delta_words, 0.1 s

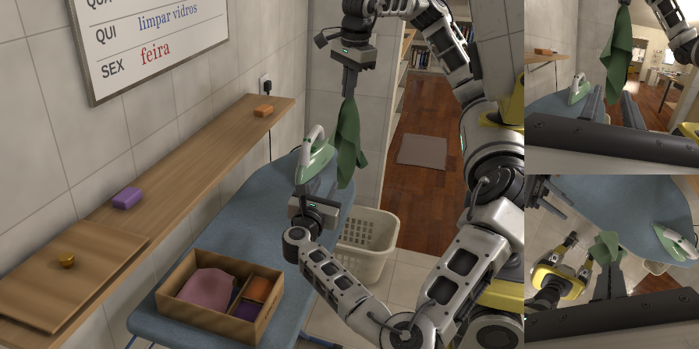R 202 356 1009, -3 100 7, -46 -7 88, 2. L 142 539 878, 39 -12 91, 92 7 -38, 30. Base. Camera 1653, -1 50 87, 100 2 0

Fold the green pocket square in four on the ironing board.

R right 3 near 3 cw 7 open 1 L right 2 up 7 away 5 tipaway 0
